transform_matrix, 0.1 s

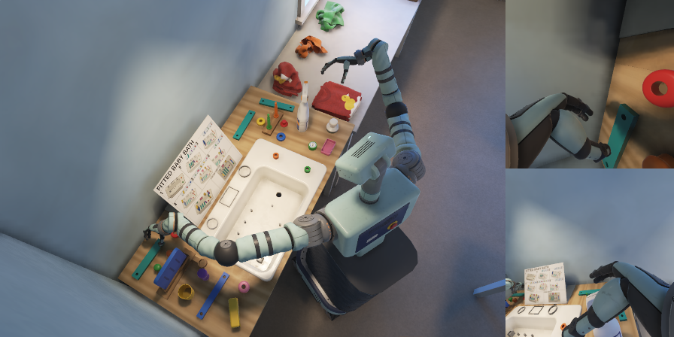R 550 -214 460, -30 83 -48, 94 35 0, 81, tips 12 -9 103, 18 88 104, 3 89 106. L 438 774 160, -27 53 -80, -89 -45 0, 52, tips 13 -7 104, 18 -72 105, 3 -72 105. Base. Camera -203 530 1597, 44 -18 -88, -51 -86 -8
right matrix: -0.165 0.938 -0.304 0.550 0.445 0.346 0.826 -0.214 0.880 0.001 -0.475 0.460; gripper: 0.081; thumb: 0.012 -0.009 0.103; index: 0.018 0.088 0.104; middle: 0.003 0.089 0.106
left matrix: 0.357 -0.894 -0.272 0.438 -0.717 -0.448 0.533 0.774 -0.598 0.005 -0.801 0.160; gripper: 0.052; thumb: 0.013 -0.007 0.104; index: 0.018 -0.072 0.105; middle: 0.003 -0.072 0.105
base: 0.000 0.000 0.000

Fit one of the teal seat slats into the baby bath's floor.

right matrix: -0.166 0.938 -0.304 0.551 0.443 0.346 0.827 -0.215 0.881 0.002 -0.473 0.461; thumb: 0.013 -0.009 0.103; index: 0.018 0.089 0.104; middle: 0.004 0.089 0.106
left matrix: 0.365 -0.885 -0.288 0.441 -0.701 -0.465 0.540 0.784 -0.612 0.005 -0.791 0.133; gripper: 0.053; thumb: 0.013 -0.006 0.104
